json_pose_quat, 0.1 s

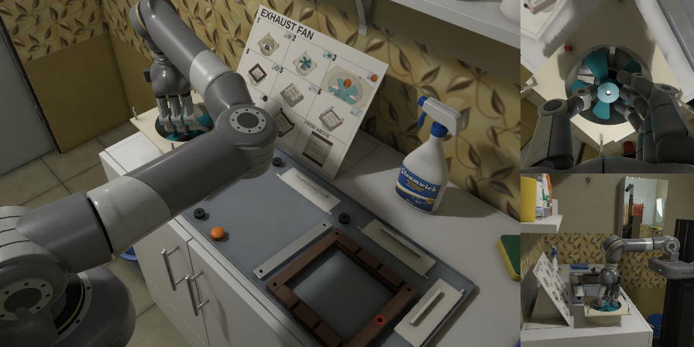R 593 291 87, 8 -6 -100, -77 -63 -3, 35, tips 0 -29 176, 30 24 178, 0 30 179, -30 25 178. Camera 26 -464 809, 53 47 -71, 65 -76 -2
{"arm": {"position": [0.593, 0.291, 0.087], "rotation": [0.008, 0.902, -0.429, 0.048], "gripper": 0.035, "thumb": [0.000, -0.029, 0.176], "index": [0.030, 0.024, 0.178], "middle": [0.000, 0.030, 0.179], "ring": [-0.030, 0.025, 0.178]}}

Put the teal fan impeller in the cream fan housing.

{"arm": {"position": [0.593, 0.291, 0.075], "rotation": [0.007, 0.902, -0.428, 0.049], "gripper": 0.021, "thumb": [0.000, -0.026, 0.175], "middle": [0.000, 0.025, 0.178]}}
